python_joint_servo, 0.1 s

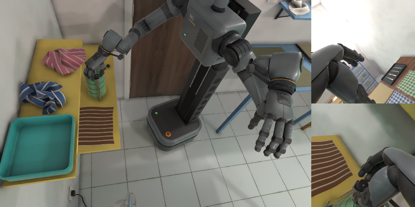R joints 35 28 -35 101 20 -78 38, 641 -91 231, 5 0 -100, 98 17 5, 32, tips 17 22 123, 26 71 125, 6 71 125, -13 40 66. L joints -14 63 61 135 40 -97 39, 357 579 579, 36 35 -86, -61 -61 -50, 96, tips 17 13 122, 29 -106 123, 6 -107 125, -18 -107 121. Torso joints 717. Base. Camera 768 619 1026, -36 -45 -82, -88 45 14
right.servo_j([0.611, 0.483, -0.615, 1.764, 0.353, -1.364, 0.666])
right.gripper.move(0.032)
right.move_thumb(0.017, 0.022, 0.123)
right.move_index(0.026, 0.071, 0.125)
right.move_middle(0.006, 0.071, 0.125)
right.move_ring(-0.013, 0.040, 0.066)
left.servo_j([-0.250, 1.099, 1.067, 2.351, 0.702, -1.700, 0.676])
left.gripper.move(0.096)
left.move_thumb(0.017, 0.013, 0.122)
left.move_index(0.029, -0.106, 0.123)
left.move_middle(0.006, -0.107, 0.125)
left.move_ring(-0.018, -0.107, 0.121)
torso.move(0.717)
base.move(0.000, 0.000, 0.000)

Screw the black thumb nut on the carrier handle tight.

right.servo_j([0.612, 0.526, -0.593, 1.772, 0.488, -1.297, 0.496])
right.move_thumb(0.016, 0.022, 0.123)
right.move_index(0.025, 0.071, 0.125)
right.move_ring(-0.013, 0.040, 0.067)
